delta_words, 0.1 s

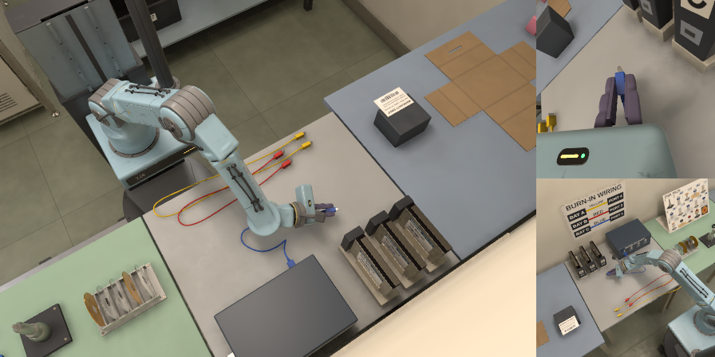R 132 1064 431, 90 38 22, 12 27 -96, 11. Base. Camera 1981, -3 89 45, 100 3 0

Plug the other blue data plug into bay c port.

R right 1 up 4 near 1 tipaway 8 cw 5 tipright 2 close 11
